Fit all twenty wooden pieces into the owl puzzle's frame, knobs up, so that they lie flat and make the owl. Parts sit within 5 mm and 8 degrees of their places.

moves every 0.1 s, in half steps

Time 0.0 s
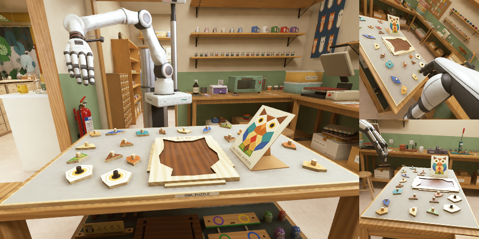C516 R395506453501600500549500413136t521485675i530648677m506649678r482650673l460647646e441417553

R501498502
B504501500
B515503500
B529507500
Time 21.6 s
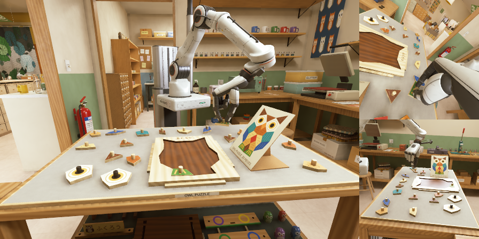C516 R549550433500600502404499529000t521551677i523580678m509563592r486559582l469559574e534430499

R455500401497480502500
R454500399496478500500
R457500400496478500500
R458498401496480500500
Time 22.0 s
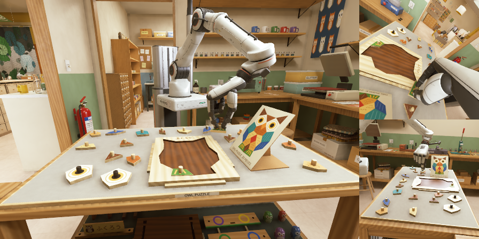C516 R540550411499600502401499513000t521551677i523580678m509563592r486559582l469559574e531436490

R458500401496480500500
R454500399497478499500
R455500401497478499500
R457500400496478500500
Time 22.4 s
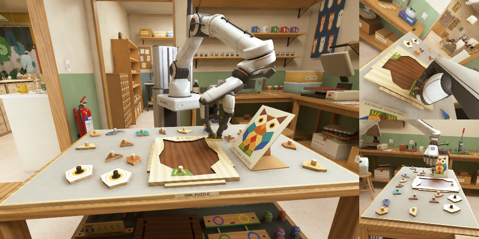C516 R531550390500600502400500498000t521551677i523580678m509563592r486559582l469559574e528444481

R458500401496480500500
R456500402496480500500
R461500411496480500500
R466502422496482500500
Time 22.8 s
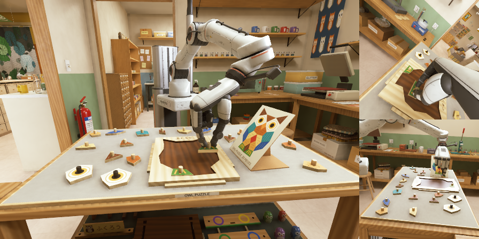C516 R523550369499600501401500483000t521551677i523580678m509563592r486559582l469559574e524456473

R473508437496486500500
R479516454497490499500
R490522476497494499500
R497522492
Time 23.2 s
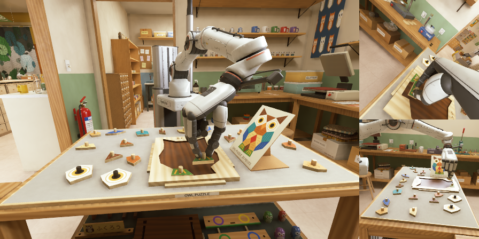C516 R518553358499600501403500476000t521551677i523580678m509563592r486559582l469559574e522466468

R502514499
R500506500
hold
hold
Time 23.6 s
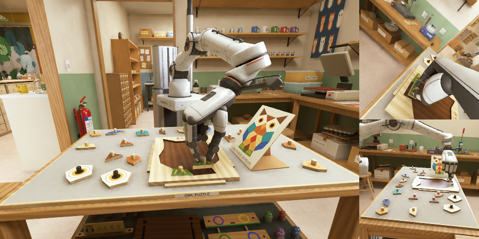C516 R518555358499600500403499475000t521551677i523580678m509563592r486559582l469559574e522466468

hold
hold
R499498503500498500500
R500498504
hold
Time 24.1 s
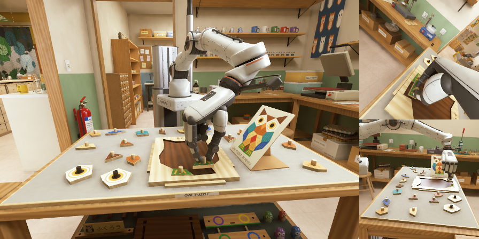C516 R518555358499600500403499475000t521551677i523580678m509563592r486559582l469559574e522466468

R501498502
hold
hold
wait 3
R499502503500502500500
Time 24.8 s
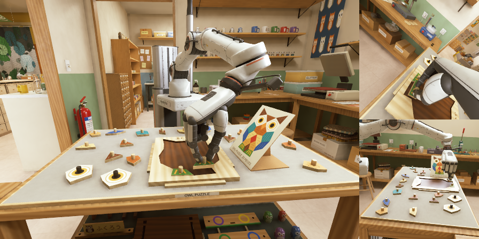C516 R518555358499600500403499475000t521551677i523580678m509563592r486559582l469559574e522466468

R498506501
R498508501
R498508501
R499508503
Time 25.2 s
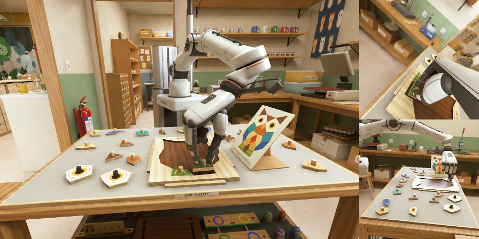C516 R518557358499600500403499476000t521551677i523580678m509563592r486559582l469559574e522467467

R499508503
R502504499
R502504496
R504502495
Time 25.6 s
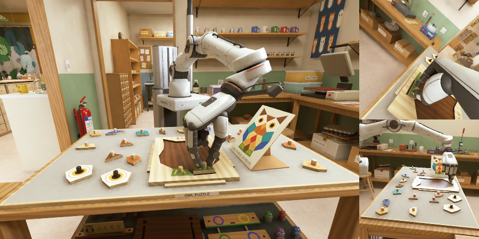C516 R519559357499600500403499475000t521551677i523580678m509563592r486559582l469559574e523469467

R504500495
R506498494
R504500495
R502500499
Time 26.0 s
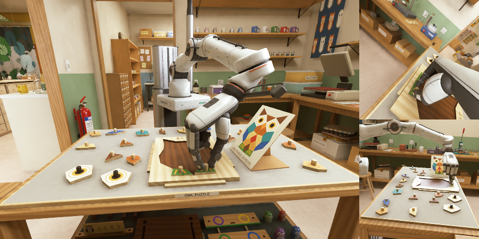C516 R520559356499600500403499476000t521551677i523580678m509563592r486559582l469559574e523473466

R501500502
hold
hold
hold
R499500503t501503499i500497499
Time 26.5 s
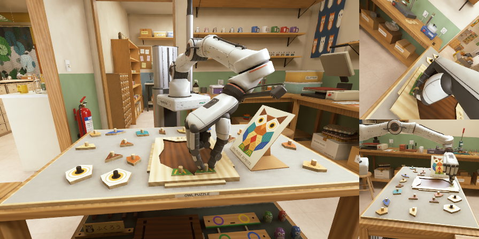C516 R520559356499600500403499476000t521551677i523581678m509563592r486559582l469559574e523473466

Rt500499500i500499500
Ri500501500
Rt500498500i500502500
Rt500498500i500502500
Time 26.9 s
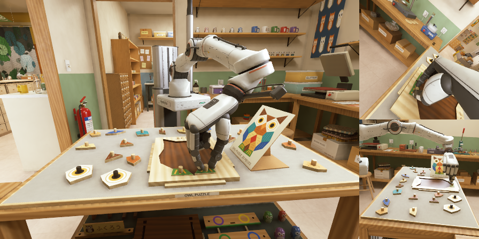C516 R520560356499600500403499476002t521549677i523582678m509563592r486559582l469559574e523473466

R499494503t500497500i500503500
R499482503499502498500t500492500i499508500m500499504r500499503l501498503
R499470506497504499500t500488500i498513500m500497506l501497504
R489462523498516501500t500488500i499513500m500497506r500499508l500499503
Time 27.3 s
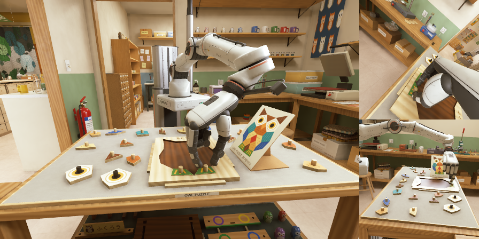C516 R520557356500600499403500477013t521541677i522590678m510561596r486558585l470557577e523471466

R478464549500528500500m500498505l500499502
R468478574502540499500m499500503r500500506l500500502
R461490592503546501500m499500503l501500502
R456498600503550501500m500501503r500500503l501500502
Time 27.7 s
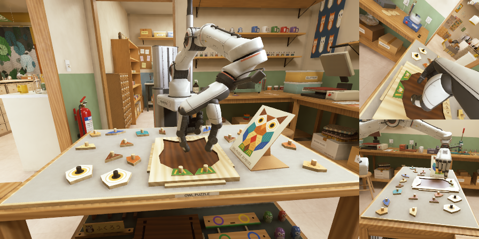C516 R513552370500600499400500504024t521534677i522599678m509559601r486558592l469556580e521459470

R453498602503552501500l501500502
R451498603503552501500m500501502l500500502
R454500604503550501500m500501502l500500503
R455500603504550500500
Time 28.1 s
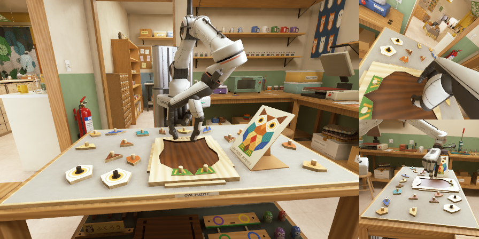C516 R504552391500600498408500540025t521533677i522599678m509560604r486557594l469556583e516447476

R454498604504552500500m500502502
R454498604504552500500
R454498604504552500500
R454500604504552500500
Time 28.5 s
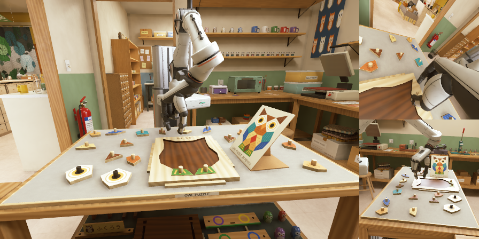C516 R494552413500600499430501572025t521533677i522599678m509562606r486557594l469556584e509437482

R456500600504550500500
R458498592504546500500
R463498584503542501500
R469500571503534501500
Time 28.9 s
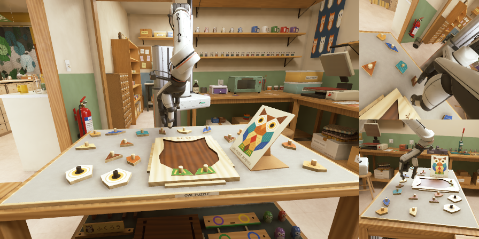C516 R485552433500600499458500591026t521533677i522599678m509562606r486557594l469556584e501429489

R473500559504528500500
R480504540504522500500
R489508528503516501500
R493506516
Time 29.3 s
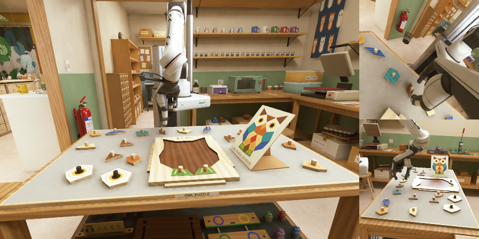C516 R481553442500600501474499597026t521533677i522599678m509562606r486557594l469556584e498427492

R498502508500502500500
R499500503
hold
hold
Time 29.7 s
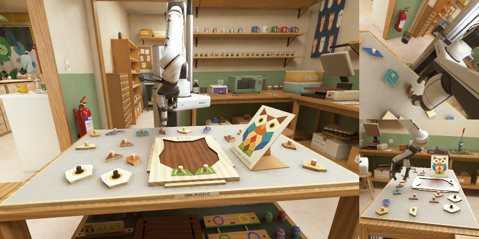C516 R481553443500600501475499597026t521533677i522599678m509562606r486557594l469556584e497427492

R497508502t500506500i499494500
R493518504502502499500
R493526504t500505500i500494500
R493526504t500504500i500493500
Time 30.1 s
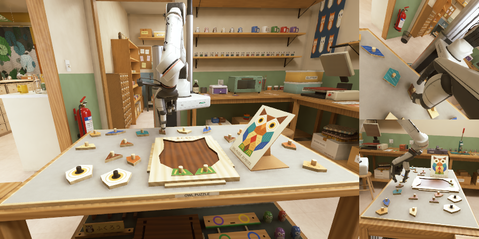C516 R480557443500600502476498597017t521539677i521594678m509562606r486557594l469556584e497428490

R496522505t500504500i501493500
R498516504499500498500t500505500i501493500
R499510503t500505500i501493500
R499504503t500505500i501493500
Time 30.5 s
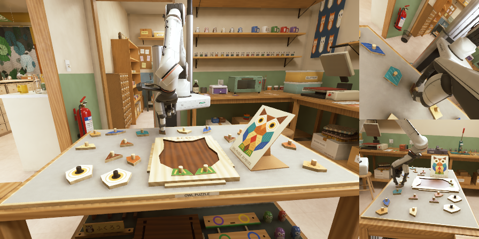C516 R479561444501600502476499597006t521545677i523584679m509562606r486557594l469556584e496430488

Rt500505500i501493500
Rt500505500i501493500
Rt500502500
Rt500504499i500495498m500500499r500500499
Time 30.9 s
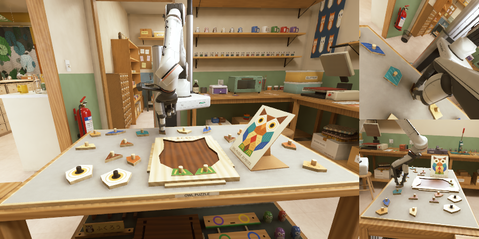C516 R479561444501600502476499597001t521548677i523579680m509562606r486557594l469556584e496430489

Rt501507498i501493497m500499495r500500496l501500497
Rl501501496
Rt501509498i502491498m500500495r500500496
Rm500500495r500500496l501501497
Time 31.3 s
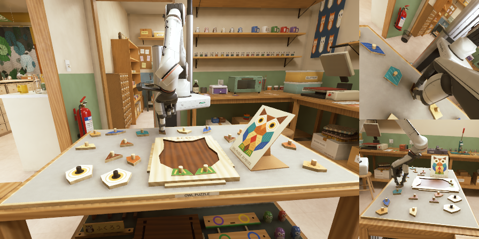C516 R479561444501600502476499597000t522549677i523579679m509562600r486557589l470557580e496430488

Rr500500496l500501497
R500486500498494501500i501491497m500500496r500501496l500501497
R502470496498486501500m500500496r500501496l500501497
R508456486500470500500
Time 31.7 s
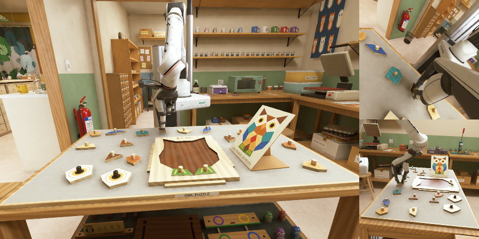C516 R480557443501600501468499595000t521549677i523578679m509562594r486558584l469558576e497428490

R513452468500454500500m500501497r500501497l500500498
R522458444501440502500
R528470424501432502500r499502498
R533486413499428503500
